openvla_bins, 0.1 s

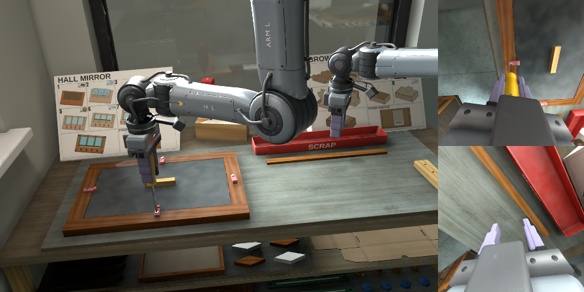R 358 -51 1200, 6 88 47, 43 -44 78, 51. L -170 70 983, 6 88 47, 19 -47 86, 27. Base. Camera 671, -6 -88 -47

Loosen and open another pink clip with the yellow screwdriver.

128 128 128 128 128 128 140 128 129 128 127 117 121 0 128 128 128
